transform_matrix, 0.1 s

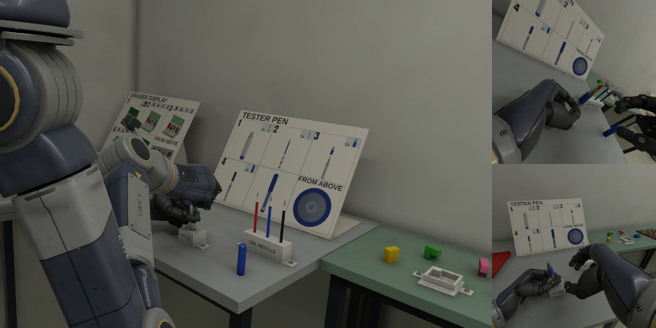R 478 -45 987, 49 50 -72, 84 -48 24, 32, tips 15 23 124, 23 70 125, 6 70 126, -10 40 66, -21 39 59. L 527 -2 918, 11 -96 -26, -99 -11 0, 0, tips 17 -41 122, 17 -50 124, 6 -45 63, -10 -43 56, -22 -42 51. Base. Camera -84 -656 1248, 75 63 -22, 66 -75 8
right matrix: 0.225 0.844 0.487 0.478 0.724 -0.479 0.497 -0.045 0.652 0.240 -0.719 0.987; gripper: 0.032; thumb: 0.015 0.023 0.124; index: 0.023 0.070 0.125; middle: 0.006 0.070 0.126; ring: -0.010 0.040 0.066; little: -0.021 0.039 0.059
left matrix: 0.027 -0.994 0.109 0.527 -0.260 -0.112 -0.959 -0.002 0.965 -0.002 -0.262 0.918; gripper: 0.000; thumb: 0.017 -0.041 0.122; index: 0.017 -0.050 0.124; middle: 0.006 -0.045 0.063; ring: -0.010 -0.043 0.056; little: -0.022 -0.042 0.051
base: 0.000 0.000 0.000

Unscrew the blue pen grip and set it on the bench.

right matrix: 0.269 0.779 0.566 0.477 0.623 -0.589 0.515 -0.028 0.734 0.214 -0.644 0.990; thumb: 0.015 0.022 0.124; middle: 0.006 0.071 0.126
left matrix: 0.030 -0.992 0.121 0.530 -0.259 -0.125 -0.958 0.009 0.965 -0.002 -0.261 0.917; thumb: 0.020 -0.071 0.105; index: 0.025 -0.018 0.103; little: -0.021 -0.042 0.051
